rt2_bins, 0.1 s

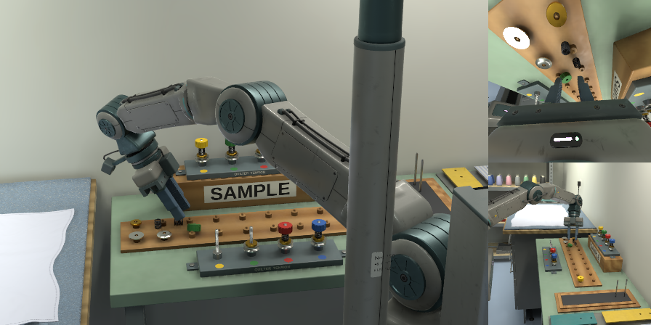R 613 275 55, -15 -47 -87, 92 -39 5, 31. Base. Camera -845 465 791, 90 -20 -40, -22 -97 -2

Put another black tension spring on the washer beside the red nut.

0 134 133 127 124 133 141 184 128 128 128
